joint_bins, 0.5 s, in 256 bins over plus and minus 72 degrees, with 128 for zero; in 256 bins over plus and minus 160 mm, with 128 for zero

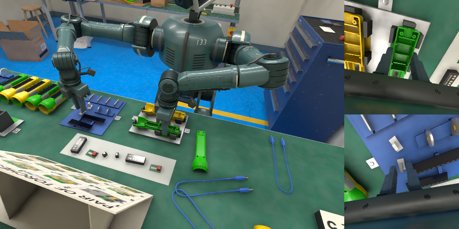R joints 112 72 -113 109 -85 86 -135, 414 -363 41, 0 0 -100, 18 98 0, 20. L joints 106 16 -105 101 -77 77 -9, 408 10 40, 0 0 -100, 100 0 0, 35. Torso joints 258. Base. Camera 894 137 571, -72 -16 -67, -27 96 6

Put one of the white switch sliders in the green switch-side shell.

128 128 128 128 128 128 129 14 128 129 128 129 127 127 128 116 128 128 128 128
